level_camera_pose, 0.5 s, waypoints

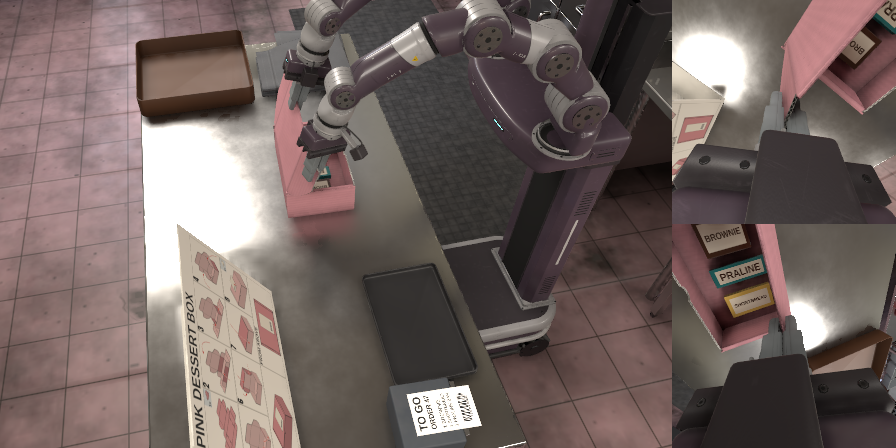R -85 873 1121, -30 95 -5, -94 -30 -17, 5. L -44 915 934, -29 96 -5, 78 26 57, 7. Base. Camera 1086, 1 76 65, 100 -1 0
R479718530470595495406470483005 L489729483471596495578526557007 B500500500

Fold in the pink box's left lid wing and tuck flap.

R478719531470595496406469486000 L494731493473596495494504600004
